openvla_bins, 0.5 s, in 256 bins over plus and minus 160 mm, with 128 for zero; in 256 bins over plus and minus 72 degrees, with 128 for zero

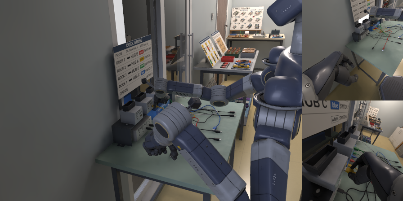R 27 29 1444, -28 77 58, 43 -44 79, 1, tips 15 36 123, 16 59 126, 7 45 63, -10 43 56, -22 42 51. L 55 162 756, 34 75 57, 64 26 -72, 14, tips 15 -26 124, 16 -68 126, 6 -43 74, -10 -41 66, -21 -39 59. Base. Camera 714, -6 -92 -38

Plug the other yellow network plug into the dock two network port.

125 128 129 128 129 128 0 128 128 128 128 128 128 128 128 128 128 128 128 128 128 128 128 128 128 128 128 128 38 128 128 128 128 128 128 128 128 128 128 128 128 128 128 128 128 128 128
